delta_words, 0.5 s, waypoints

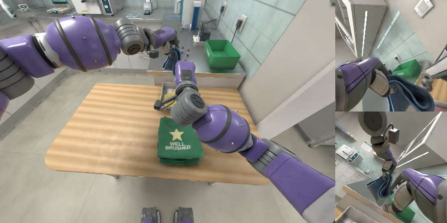R 50 264 393, 5 65 76, 4 -76 65, 27, tips 15 18 125, 15 76 125, 7 44 74, -10 40 66. L 32 223 505, 39 82 42, -56 57 -60, 1, tips 16 -35 124, 16 -57 124, 7 -45 63, -10 -43 55. Base. Head 0 52. Camera 1308, 0 78 62, 100 0 0

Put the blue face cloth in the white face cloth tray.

R left 8 up 1 away 5 tipaway 1 cw 1 open 1t500500500i500500500r500500500 L away 2 close 1t500489496i502511496m500500500r500500500 B500500500
